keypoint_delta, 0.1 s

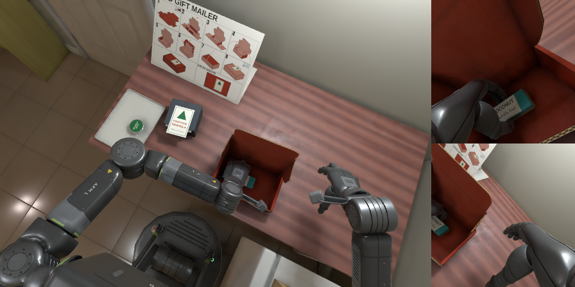R 312 742 85, -7 99 -16, 22 17 96, 96, tips 15 -12 123, 21 105 124, 4 106 126, -13 107 121, -28 104 102. L 97 941 154, 0 100 0, -39 0 -92, 39, tips 15 -19 125, 24 -73 126, 6 -73 125, -10 -41 61, -21 -40 56. Base. Camera 1870, 1 96 29, 100 -1 0

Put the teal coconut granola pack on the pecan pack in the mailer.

R500500501500501499500501499t500500500i500500500m500500500r500500500l500500500 L499501500499500496502500505t500502500i500498500m500498500r500501501l500500500 B500500500
